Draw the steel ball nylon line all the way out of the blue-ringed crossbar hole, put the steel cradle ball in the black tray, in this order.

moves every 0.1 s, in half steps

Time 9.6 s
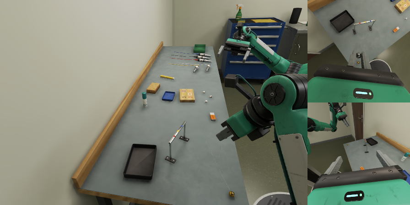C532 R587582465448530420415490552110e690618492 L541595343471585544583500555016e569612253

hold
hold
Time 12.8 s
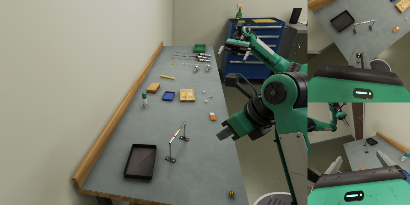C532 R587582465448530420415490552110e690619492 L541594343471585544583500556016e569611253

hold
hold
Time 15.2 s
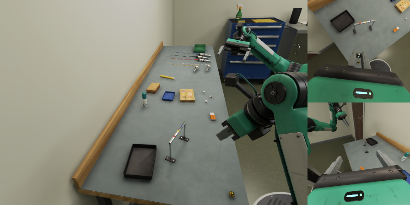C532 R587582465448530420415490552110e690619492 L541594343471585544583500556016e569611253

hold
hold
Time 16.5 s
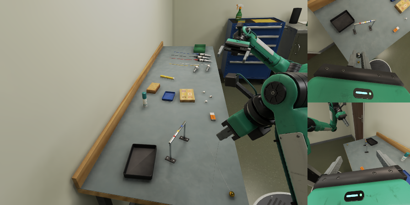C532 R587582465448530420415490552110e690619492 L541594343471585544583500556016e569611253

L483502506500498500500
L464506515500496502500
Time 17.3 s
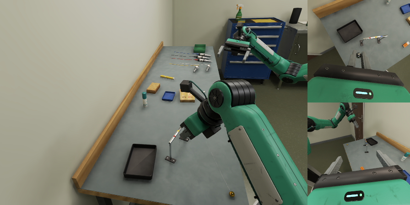C532 R587582465448530420415490552110e690619492 L514603354465585541576500565016e562599254

L424544535503488504500e475440507
L426550532503488504500
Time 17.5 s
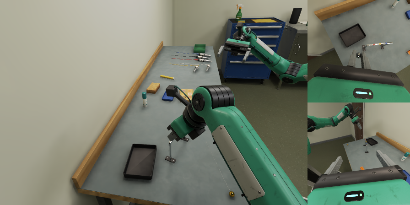C532 R587582465448530420415490552110e690619492 L505608358463584540573500568016e559593255

L431554529503488504500
L435560529503488504500
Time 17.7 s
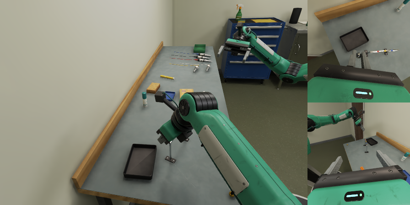C532 R587582465448530420415490552110e691619492 L497615361461584538570501571016e556586257

L437566529502490502500
L441570526502490502500
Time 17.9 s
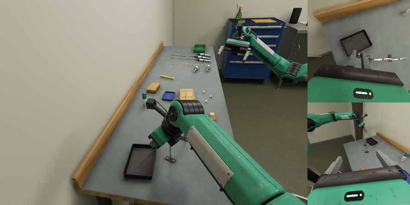C532 R587582465448530420415490552110e691619492 L492620364459583537568501573016e552577260

L443570526503488504500e459404556
L449568523503490504500e457416572
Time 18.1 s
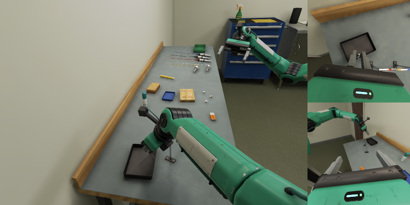C532 R587582465448530420415490552110e690618492 L483631367456583535564501577016e548567266

L457566522502492502500e460436576
L470562514502494502500
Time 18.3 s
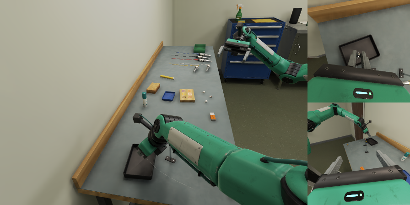C532 R587583465448530420415490552110e690619492 L478638369455582534561501579016e544559273

L485562508
L496554503502498500500
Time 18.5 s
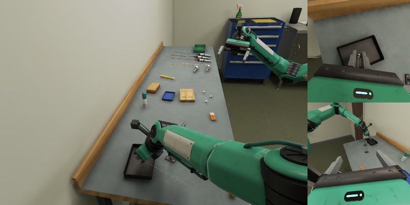C532 R587582465448530420415490552110e690619492 L476646370454582534560501580016e541558278

L502542502
L504530499
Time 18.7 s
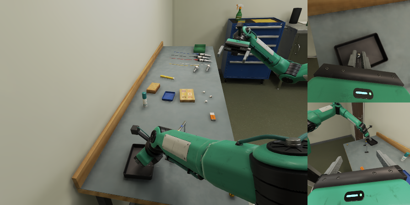C532 R587582465448530420415490552110e690619492 L475651370454582534560500580016e540558281

L504518499e489492526
L504508499e493490519
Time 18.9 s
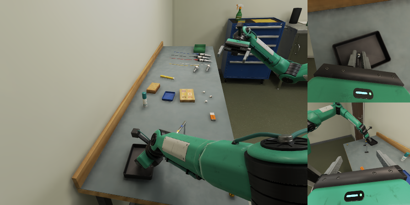C532 R587582465448530420415490552110e691619492 L475653370454582534560500580016e539558283

hold
hold
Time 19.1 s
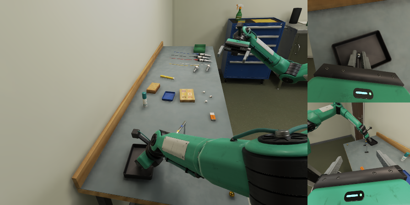C532 R587582465448530420415490552110e691618492 L476654371454582534560500580016e539557283

hold
hold
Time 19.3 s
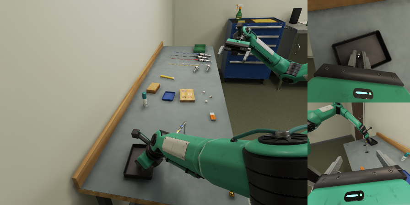C532 R587582465448530420415490552110e691619492 L476654370454582534560500580016e539557283

hold
hold
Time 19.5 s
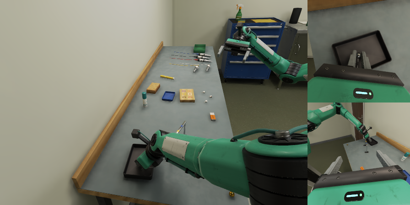C532 R587582465448530420415490552110e691618492 L476654370454582534560500580016e539557283

hold
hold
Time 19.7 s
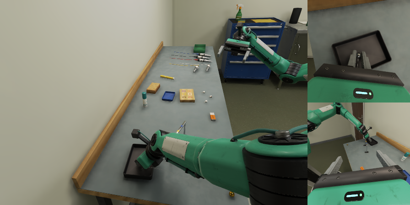C532 R587582465448530420415490552110e691618492 L476654370454582534560500580016e539557283

hold
hold
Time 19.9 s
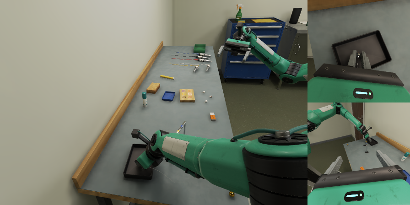C532 R587582465448530420415490552110e691618492 L476654370454582534560500580016e539557283

hold
hold
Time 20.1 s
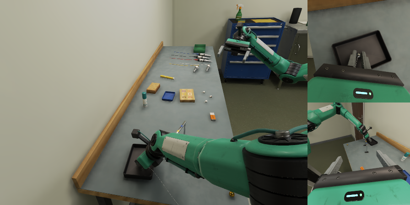C532 R587582465448530420415490552110e691618492 L476654370454582534560500580016e539557283

L502496500500500500528
hold
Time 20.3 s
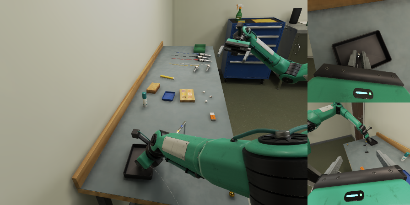C532 R587582465448530420415490552110e691618492 L475654370454582534560500580020e539557283

hold
hold
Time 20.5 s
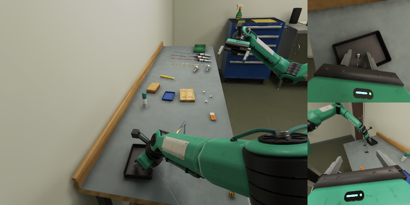C532 R587582465448530420415490552110e691618492 L475654370454582534560500580044e539557283

L504494499
L506486497
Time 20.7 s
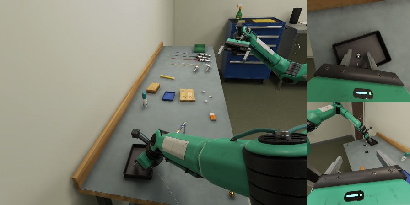C532 R587582465448530420415490552110e691618492 L475654371454582534560500580044e539557283

L507472495
L511450492
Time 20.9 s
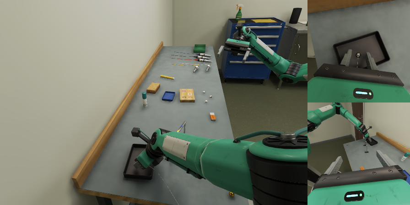C532 R587582465448530420415490552110e691618492 L476652370454582534560500580044e540557281

L516430488
L520412485
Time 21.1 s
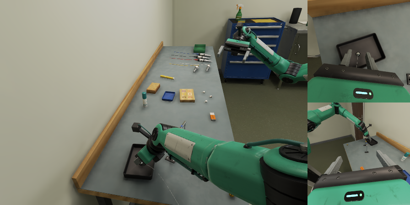C532 R587582465448530420415490552110e691618492 L477644369454582535560500580044e543558276

L520404485
L518414485
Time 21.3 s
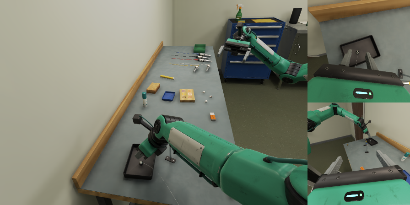C532 R587582465448530420415490552110e691618492 L480634367454582535560500580044e546560269

L516430488
L511452492
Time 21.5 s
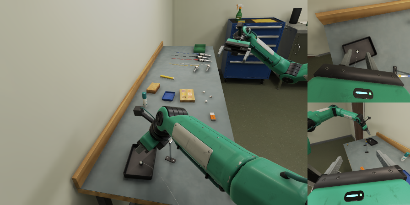C532 R587582465448530420415490552110e691619492 L481626366454582535560500580044e548564265

L507470495
hold
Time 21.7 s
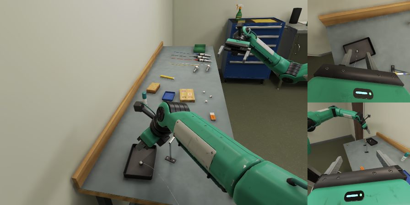C532 R587582465448530420415490552110e691618492 L481623366454582535560500580044e549566264

hold
L504498499
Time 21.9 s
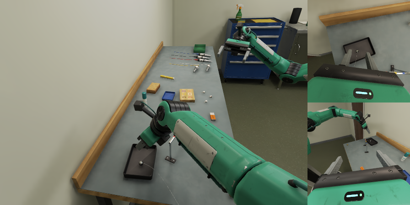C532 R587582465448530420415490552110e691618492 L482622366454582535560500580044e549566264

hold
hold
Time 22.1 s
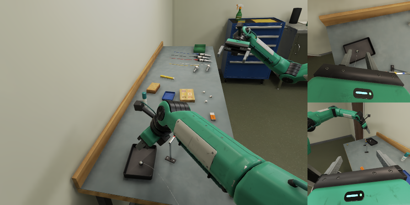C532 R587582465448530420415490552110e690618492 L482622366454582535560500580044e549566264

L504496499
hold
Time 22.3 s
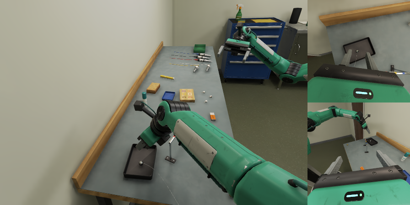C532 R587582465448530420415490552110e691618492 L482622366454582535560500580044e549566264

hold
hold
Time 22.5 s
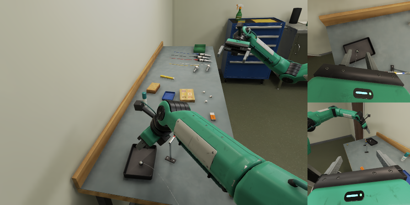C532 R587582465448530420415490552110e691618492 L482622366454582535560500580044e549566264

done
